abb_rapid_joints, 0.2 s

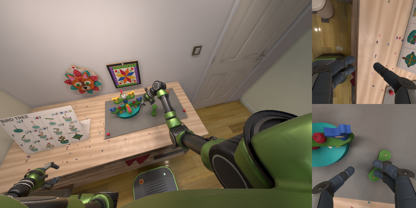R joints -5 25 85 44 -97 90, 647 -90 128, 24 8 -97, 18 -98 -4, 40, tips 0 -29 146, 12 27 147, -12 28 147. L joints 75 -6 121 53 -94 118, 294 529 121, 26 -1 -97, 97 -3 26, 39, tips 0 29 146, 12 -27 146, -12 -27 146. Torso joints 695. Base. Camera 105 -18 842, 58 -16 -80, -26 -97 0
T_ROB_R: MoveAbsJ [-4.6,24.9,85.0,43.7,-97.4,90.1], vmax, fine, tool0;
T_ROB_R: g_MoveTo 39.7;
T_ROB_R: Set_thumb [0.0,-29.1,145.9];
T_ROB_R: Set_index [11.5,27.4,146.9];
T_ROB_R: Set_middle [-11.5,28.1,147.0];
T_ROB_L: MoveAbsJ [74.5,-6.2,121.0,52.8,-93.7,118.2], vmax, fine, tool0;
T_ROB_L: g_MoveTo 39.0;
T_ROB_L: Set_thumb [0.0,28.8,145.7];
T_ROB_L: Set_index [11.5,-27.3,146.3];
T_ROB_L: Set_middle [-11.5,-27.3,146.5];
Set_torso [694.5];
Set_base [0.0,0.0,0.0];

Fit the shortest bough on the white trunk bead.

T_ROB_R: MoveAbsJ [-2.9,25.8,79.3,40.0,-90.3,108.8], vmax, fine, tool0;
T_ROB_R: Set_index [11.5,27.6,146.8];
T_ROB_R: Set_middle [-11.5,28.5,146.9];
T_ROB_L: Set_thumb [0.0,28.6,145.0];
T_ROB_L: Set_index [11.5,-27.3,146.2];
T_ROB_L: Set_middle [-11.5,-27.4,146.4];
